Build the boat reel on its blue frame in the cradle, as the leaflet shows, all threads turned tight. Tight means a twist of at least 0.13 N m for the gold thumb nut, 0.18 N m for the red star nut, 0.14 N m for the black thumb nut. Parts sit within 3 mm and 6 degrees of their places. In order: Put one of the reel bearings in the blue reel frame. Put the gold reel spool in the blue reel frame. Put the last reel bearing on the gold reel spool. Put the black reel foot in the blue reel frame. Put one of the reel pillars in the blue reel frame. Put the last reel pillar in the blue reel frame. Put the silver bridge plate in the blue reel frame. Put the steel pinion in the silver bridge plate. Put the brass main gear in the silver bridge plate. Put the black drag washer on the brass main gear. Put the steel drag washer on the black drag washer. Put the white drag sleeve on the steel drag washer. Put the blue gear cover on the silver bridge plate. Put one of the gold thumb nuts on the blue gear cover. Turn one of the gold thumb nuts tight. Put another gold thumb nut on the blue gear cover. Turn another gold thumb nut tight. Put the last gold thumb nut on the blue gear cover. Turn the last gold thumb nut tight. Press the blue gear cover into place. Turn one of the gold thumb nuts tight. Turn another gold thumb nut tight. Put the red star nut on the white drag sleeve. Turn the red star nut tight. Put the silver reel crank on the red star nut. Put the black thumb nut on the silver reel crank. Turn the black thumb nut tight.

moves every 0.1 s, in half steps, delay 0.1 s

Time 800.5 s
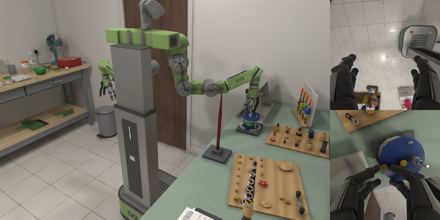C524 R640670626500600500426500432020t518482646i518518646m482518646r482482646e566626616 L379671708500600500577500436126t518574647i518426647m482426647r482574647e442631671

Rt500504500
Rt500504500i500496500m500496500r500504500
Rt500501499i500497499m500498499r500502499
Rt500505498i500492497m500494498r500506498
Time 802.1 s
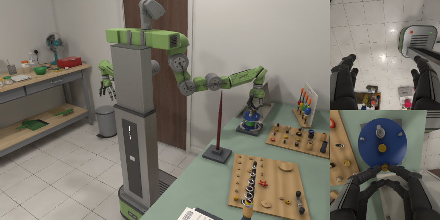C524 R646670626500600500430500571012t518486646i518514646m482506643r482494644e570616617 L379671708500600500577500436126t518574647i518426647m482426647r482574647e442631671

R505500482500620500500e507492494
R501498481500622500500e501500492
R497498480500622500500e499506491
R492498482500620500500e495504492
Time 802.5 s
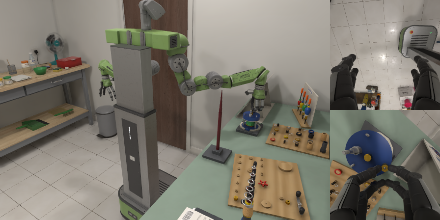C524 R648670622500600500509500600012t518486646i518514646m482506643r482494644e571614615 L379671708500600500577500436126t518574647i518426647m482426647r482574647e442631671

R489500483500622500500e490504492
R486498486500622500500e488504493
R484498487500614500500t500506498i500491497m500497499r500503499e487506495
R488500493500572500500t500502499i500497499m500499499r500501499e491504496
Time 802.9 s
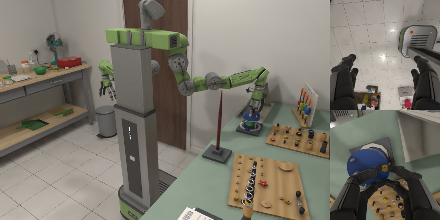C524 R646670619500600500582500557012t518486646i518514646m482506643r482494644e569614614 L379671708500600500577500436126t518574647i518426647m482426647r482574647e442631671

R494500498500528500500t500499500i500501500m500501500r500499500e498502499
Rt500498500i500501500m500501500r500499500
R498498499500500500500t500498500i500501500m500502500r500498500
Rt500498500i500502500m500503500r500497500
Rm500502500r500498500
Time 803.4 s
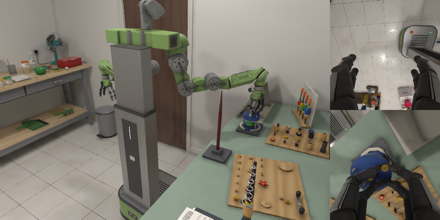C524 R645670618500600500592500538018t518483646i518517647m482509644r482491644e568615613 L379671708500600500577500436126t518574647i518426647m482426647r482574647e442631671

hold
R498498499500492500500m500504501r500495501
R505498504500452500500m500506502r500494502
R510498508500408500500m500507502r500493502
R510498513501384498500m500505502r500495502
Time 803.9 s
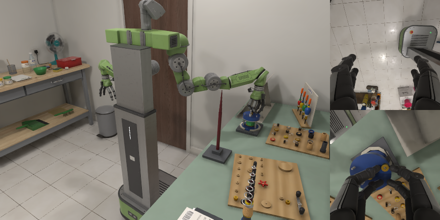C524 R645670618500600500587500550019t518483646i518518647m482512644r482488644e569615613 L379671708500600500577500436126t518574647i518426647m482426647r482574647e442631671

R509498514501380498500
R504498517500378500500m500502501r500498501
R500496517500378500500
R495498518501378498500
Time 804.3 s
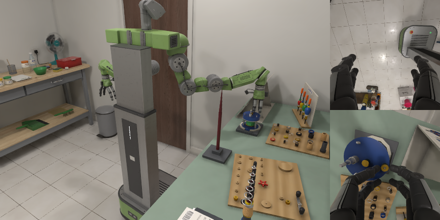C524 R648670622499600500509500600019t518483646i518518647m482517646r482483646e572619615 L379671708500600500577500436126t518574647i518426647m482426647r482574647e442631671

R492498516501378498500e499528508 Le500498500
R488498515500378500500e497528507
R486498514500380500500e495526507 Le500500500
R483498511500380500500
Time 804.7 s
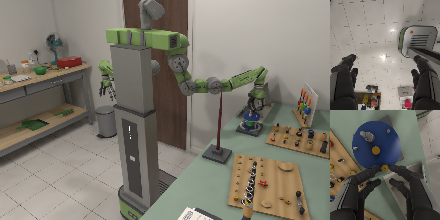C524 R646670625500600500437500578019t518483646i518518647m482518646r482482647e572623616 L379671708500600500577500436126t518574647i518426647m482426647r482574647e442631671

R480498507501378498500
R480498503501378498500
R479498498500380500500
R481498495500380500500
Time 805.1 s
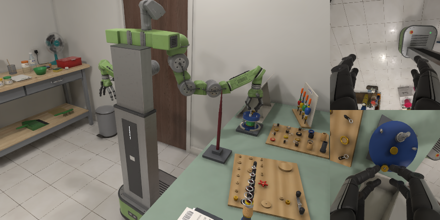C524 R643670627500600501400500502019t518483646i518518647m482518646r482482647e569628617 L379671708500600500577500436126t518574647i518426647m482426647r482574647e442631671

R481500493500386500500
R490498494500426500500
hold
R498498499500496500500
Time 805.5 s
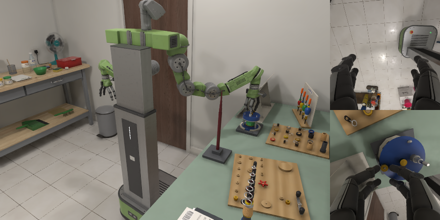C524 R640670626500600500425500434019t518482646i518518647m482518646r482482647e568632616 L379671708500600500577500436126t518574647i518426647m482426647r482574647e442631671

hold
Rt500502500i500497500m500498500r500503500
Rt500505500i500495500m500495500r500505500
hold
Rt500501500i500499500m500499500r500501500
